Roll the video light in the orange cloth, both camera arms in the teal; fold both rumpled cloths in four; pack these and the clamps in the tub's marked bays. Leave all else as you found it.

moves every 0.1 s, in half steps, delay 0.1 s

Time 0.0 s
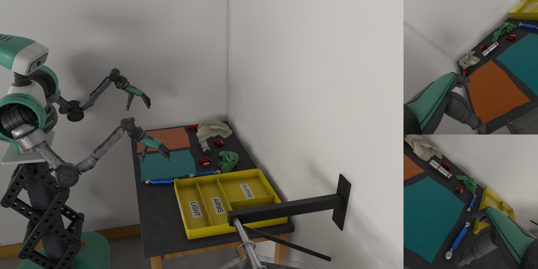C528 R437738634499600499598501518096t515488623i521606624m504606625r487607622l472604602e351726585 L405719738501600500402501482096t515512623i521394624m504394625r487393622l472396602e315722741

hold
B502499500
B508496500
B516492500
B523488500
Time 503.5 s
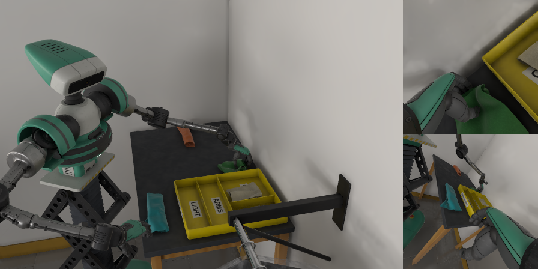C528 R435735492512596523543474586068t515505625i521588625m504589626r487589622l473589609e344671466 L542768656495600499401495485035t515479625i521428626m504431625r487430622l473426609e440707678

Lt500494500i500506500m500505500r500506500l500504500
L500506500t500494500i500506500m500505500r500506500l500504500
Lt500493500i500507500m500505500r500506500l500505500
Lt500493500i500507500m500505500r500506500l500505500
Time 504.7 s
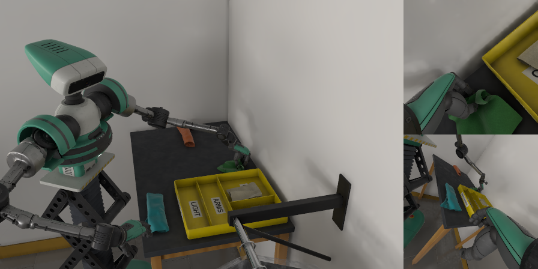C528 R436735492512596523543474586068t515505625i521588625m504589626r487589622l473589609e344671466 L542768656495600499401495485007t515470625i522448626m504449626r487451622l473446610e440707678

Lt501487497i499506498m500502498
Lt502482495i499508497m500503497
L500504500t502482495i499509497m500505498
hold
hold
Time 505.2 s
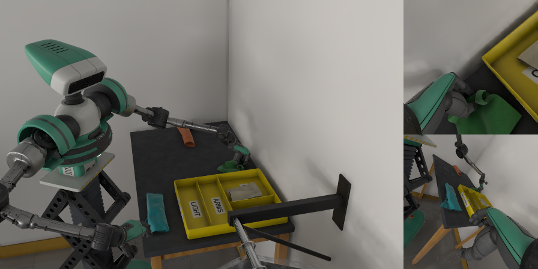C528 R435735492512596523543474586068t515505625i521588625m504589626r487589622l473589609e344671466 L542768656495600499401495485004t515468625i521449626m503449626r487453622l473451610e440707678

L496486501i499509496
L493468500t502483495
L489446498
L485434496499500498500
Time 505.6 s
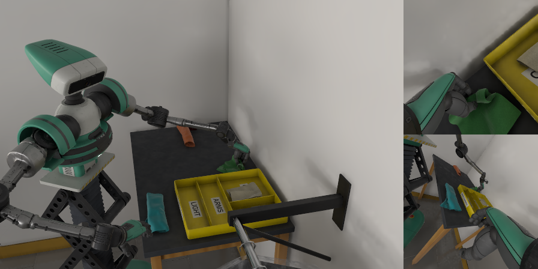C528 R436735492512596523543474586068t515505625i521588625m504589626r487589622l473589609e344671466 L542765656495600499401495485001t515466625i521450625m503450626r487453622l473452610e440706680

L479426496500500497500
L475428496500500497500
L471430494500500497500
L470432493500502497500
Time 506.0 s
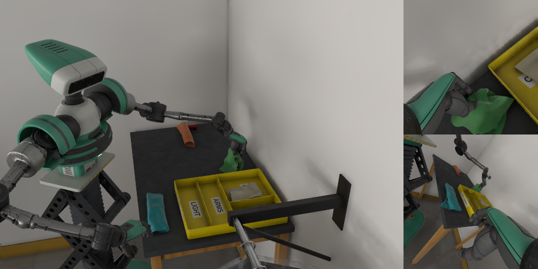C528 R436735492512596523543474586068t515505625i521588625m504589626r487589622l473589609e344671466 L537750655497600500401497484001t515466625i521450625m503450626r487453622l473452610e437703686

L468430491502502496500
L468428487501500494500
L466428481499500496500
L465432474499500496500
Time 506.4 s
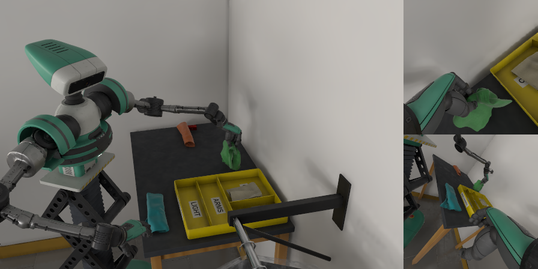C528 R436735492512596523543474586068t515505625i521588625m504589626r487589622l473589609e344671466 L531736653501600500401501485001t515466625i521450625m503450626r487453622l473452610e434699693

L467444470502500496500e498480514
L468458464502500496500
L468472457
L468482447
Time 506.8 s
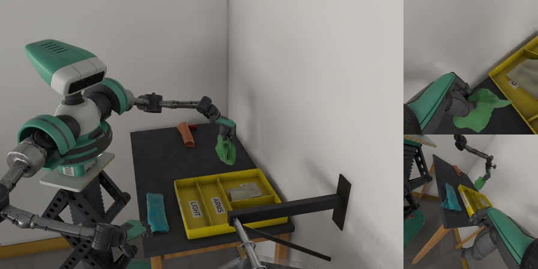C528 R436735492512596523543474586068t515505625i521588625m504589626r487589622l473589609e344671466 L524725647504600501401504485001t515466625i521450625m503450626r487453622l473452610e432695696

L469486438
L470488433500500500500
L469492426499500498500
L470494423
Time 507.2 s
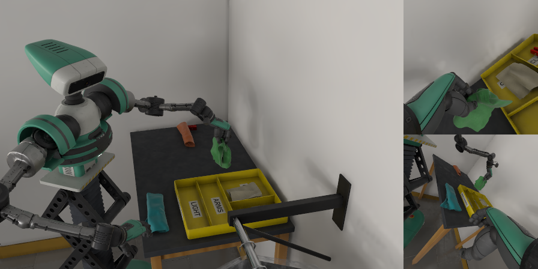C528 R436735492512597523543474586068t515505625i521588625m504589626r487589622l473589609e344671466 L518723636504600501401504485001t515466625i521450625m503450626r487453622l473452610e435698692

L472496423
L473498428
L474502429
L473506430
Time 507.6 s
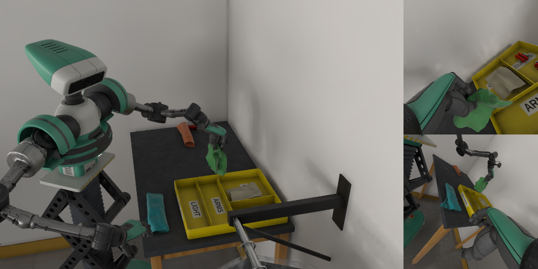C528 R436735492512597523543474586068t515505625i521588625m504589626r487589622l473589609e344671466 L511722619505600500401505485001t515466625i521450625m503450626r487453622l473452610e439702684

L476508435
L480508443
L485508454
L488508464
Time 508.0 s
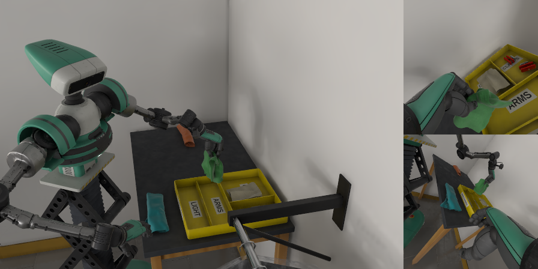C528 R436735492512597523543474586068t515505625i521588625m504589626r487589622l473589609e344671466 L507723606505600500401505485001t515466625i521450625m503450626r487453622l473452610e443706675

L493504480
hold
hold
hold
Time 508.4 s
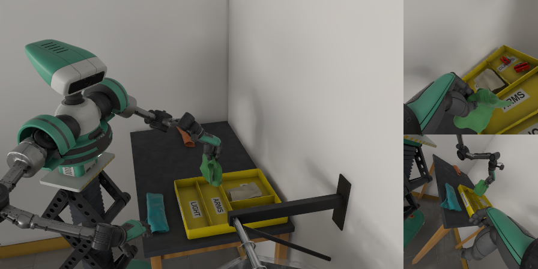C528 R436735492512597523543474586068t515505625i521588625m504589626r487589622l473589609e344671466 L505724603505600500401505485001t515466625i521450625m503450626r487453622l473452610e444708671

hold
L500500500502500499500
hold
hold
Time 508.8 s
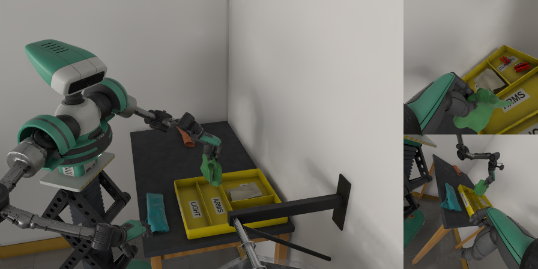C528 R436735492512597523543474586068t515505625i521588625m504589626r487589622l473589609e344671466 L505724603505600501401506485001t515466625i521450625m503450626r487453622l473452610e444708671

hold
hold
hold
hold
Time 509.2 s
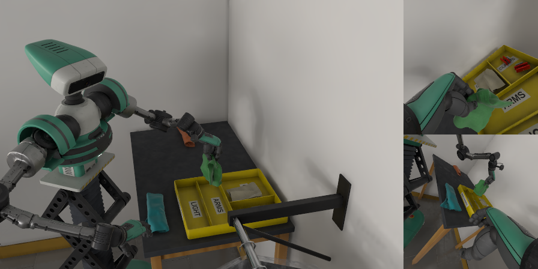C528 R436735492512597523543474586068t515505625i521588625m504589626r487589622l473589609e344671466 L505724603506600501401506485001t515466625i521450625m503450626r487453622l473452610e444708671

hold
hold
hold
hold
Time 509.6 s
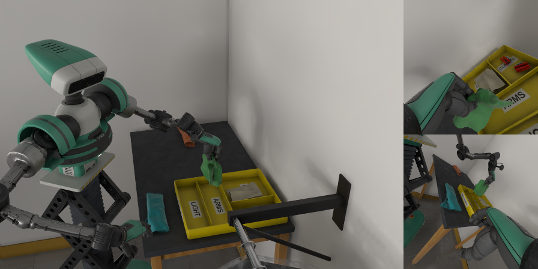C528 R436735492512596523543474586068t515505625i521588625m504589626r487589622l473589609e344671466 L505724603506600501401506485001t515466625i521450625m503450626r487453622l473452610e444708671

hold
hold
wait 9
L498508494500502500500
L498518487500504503500
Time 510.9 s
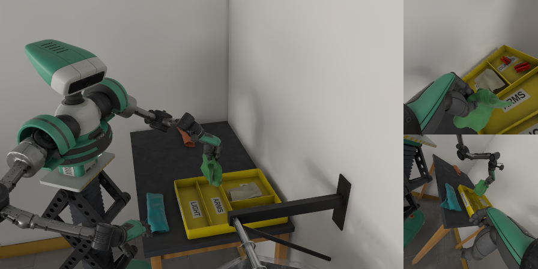C528 R436735492512597523543474586068t515505625i521588625m504589626r487589622l473589609e344671466 L505724603506600501401506485001t515466625i521450625m503450626r487453622l473452610e444708671

L498528484500504503500e499504496
L501534484500504503500e499504498
L503536490501506502500
L506538495500506503500
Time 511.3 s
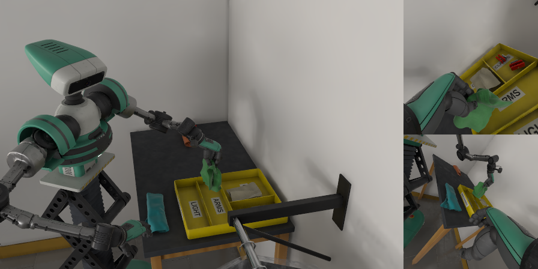C528 R436735492512596523543474586068t515505625i521588625m504589626r487589622l473589609e344671466 L505729600504600501401504488001t515466625i521450625m503450626r487453622l473452610e443709670

L513536500500506503500
L520536503500506503500
L524534505500506503500
L526532505
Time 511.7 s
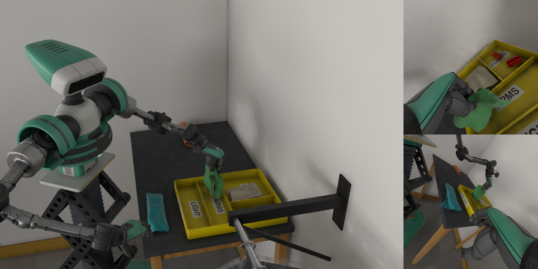C528 R436735492512597523543474586068t515505625i521588625m504589626r487589622l473589609e344671466 L508738600502600501400502493001t515466625i521450625m503450626r487453622l473452610e442710670

L528530507498504501500
L529528506
L530524507500504500500
L533522508500504500500
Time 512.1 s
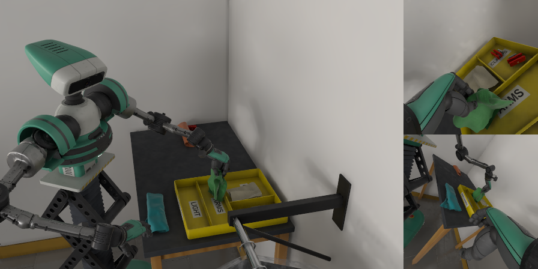C528 R436735492512597523543474586068t515505625i521588625m504589626r487589622l473589609e344671466 L514744601500600500400500495001t515466625i521450625m503450626r487453622l473452610e442710670

L533522508500504500500
L533522508500504500500
L535520506
L536518508499504498500
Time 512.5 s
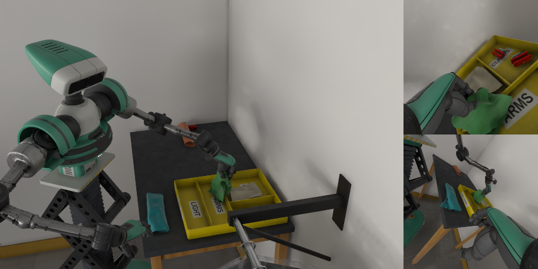C528 R436735492512597523543474586068t515505625i521588625m504589626r487589622l473589609e344671466 L521749602500600501400500498001t515466625i521450625m503450626r487453622l473452610e443710668

L536514508
L537514510500502500500
L534512509500502500500
L530510507
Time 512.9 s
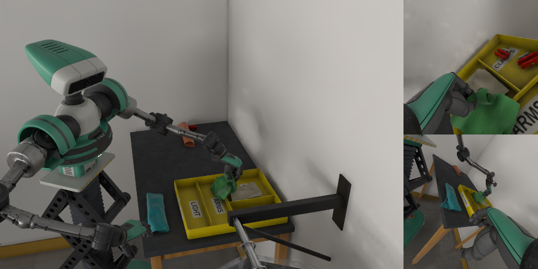C528 R436735492512597523543474586068t515505625i521588625m504589626r487589622l473589609e344671466 L528752604500600501400500500001t515466625i521450625m503450626r487453622l473452610e444710666

L525506506
L518504504500502500500
L511502502
hold
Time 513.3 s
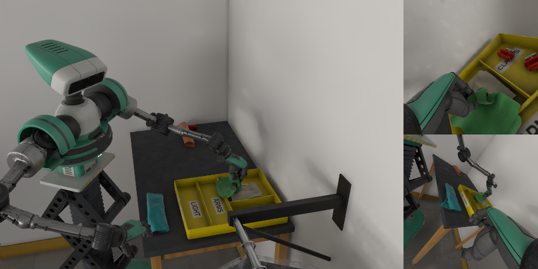C528 R436735492512597523543474586068t515505625i521588625m504589626r487589622l473589609e344671466 L533754605500600501400500501001t515466625i521450625m503450626r487453622l473452610e446709664

hold
hold
hold
hold
L507500502
